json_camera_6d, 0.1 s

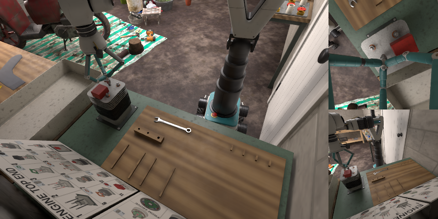R -223 -114 721, 7 63 78, -100 6 5, 6, tips 0 -9 167, 9 5 167, -9 5 167. Base. Camera 662, -7 -62 -78
{"arm": {"position": [-0.223, -0.114, 0.721], "rotation": [0.016, 0.778, -0.628, -0.997, 0.059, 0.047], "gripper": 0.006, "thumb": [0.000, -0.009, 0.167], "index": [0.009, 0.005, 0.167], "middle": [-0.009, 0.005, 0.167]}, "base": [0.000, 0.000, 0.000]}

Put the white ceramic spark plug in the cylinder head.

{"arm": {"position": [-0.222, -0.112, 0.722], "rotation": [0.016, 0.778, -0.628, -0.997, 0.058, 0.047], "gripper": 0.000, "thumb": [0.000, -0.005, 0.165], "index": [0.001, 0.001, 0.162], "middle": [-0.001, 0.001, 0.162]}, "base": [0.000, 0.000, 0.000]}
